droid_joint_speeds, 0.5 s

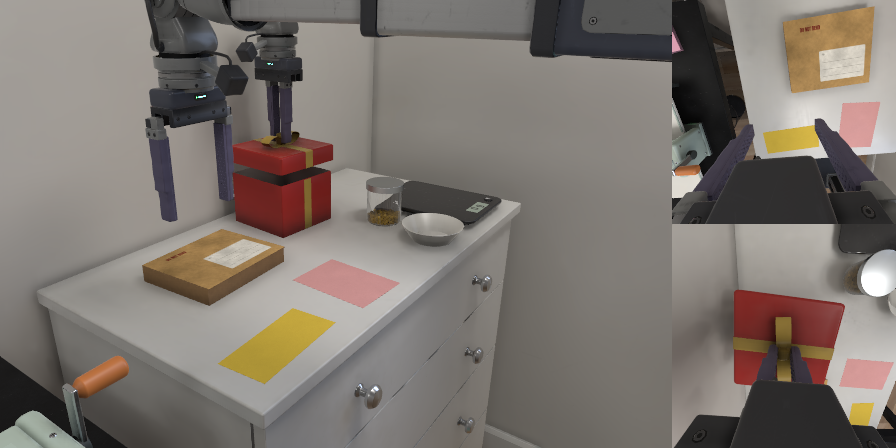R joints -1 204 204 0 -90 93, 859 -160 167, 0 0 -100, -100 5 0, 16. L joints 0 119 136 0 -90 0, 706 171 167, 0 0 -100, 0 -100 0, 80. Torso joints 716. Camera 191 598 395, 54 -75 -37, -81 -58 0

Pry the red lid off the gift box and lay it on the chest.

[0.00, 0.001, 0.001, 0.00, 0.00, 0.00, 0.86, 0.00, 0.000, 0.000, 0.00, 0.00, 0.00, 0.00, 0.000]
